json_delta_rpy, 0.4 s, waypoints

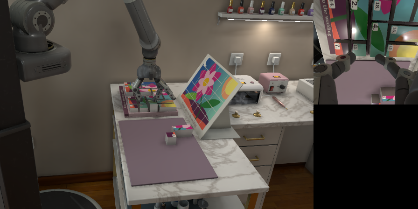R 535 -113 95, 1 1 -100, 82 -57 1, 43, tips 0 -35 176, 30 121 160, 0 32 178, -30 122 159. Base. Camera -403 -1050 717, 66 61 -44, 70 -71 6

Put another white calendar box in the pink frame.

{"arm": {"position": {"x": -1.6, "y": 0.4, "z": -0.2}, "rotation": {"roll": 0.1, "pitch": 0.2, "yaw": -0.1}, "thumb": {"thumb_x": 0.0, "thumb_y": 0.2, "thumb_z": 0.4}, "index": {"index_x": 0.0, "index_y": 3.2, "index_z": -2.9}, "middle": {"middle_x": 0.0, "middle_y": -0.2, "middle_z": 0.1}, "ring": {"ring_x": 0.0, "ring_y": 2.9, "ring_z": -1.7}}, "base": {"forward": 0.1, "left": 0.0, "turn_left": 0.0}}
